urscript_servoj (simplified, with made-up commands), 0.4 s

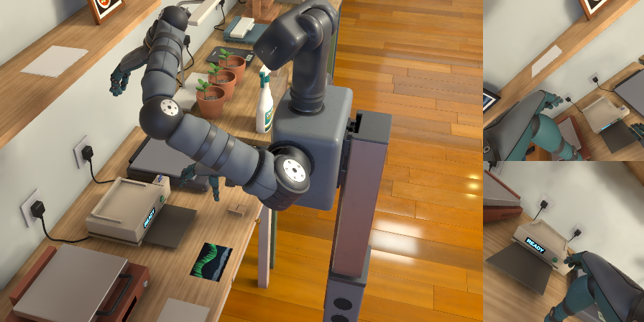R joints -17 24 -23 125 -18 -54 40, 385 -143 107, 30 0 -96, 96 0 30, 96, tips 15 -12 123, 21 106 124, 4 106 126, -12 107 121, -28 103 103. L joints 123 15 -82 86 -94 97 -110, 454 -12 525, 0 0 -100, -100 0 0, 96, tips 15 12 123, 21 -106 124, 4 -106 125, -13 -107 122, -28 -104 102. Torso joints 806. Camera -91 949 1158, 23 -75 -62, -96 -29 -1
right: servoj([-0.2912, 0.4116, -0.3959, 2.1775, -0.3102, -0.9440, 0.6969])
right: rq_move(0)
right: set_thumb([0.015, -0.012, 0.123])
right: set_index([0.021, 0.106, 0.124])
right: set_middle([0.004, 0.106, 0.126])
right: set_ring([-0.012, 0.107, 0.121])
right: set_little([-0.028, 0.103, 0.103])
left: servoj([2.1474, 0.2624, -1.4226, 1.5003, -1.6476, 1.6958, -1.9143])
left: rq_move(0)
left: set_thumb([0.015, 0.012, 0.123])
left: set_index([0.021, -0.106, 0.124])
left: set_middle([0.004, -0.106, 0.125])
left: set_ring([-0.013, -0.107, 0.122])
left: set_little([-0.028, -0.104, 0.102])
set_torso([0.806])

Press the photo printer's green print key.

halt
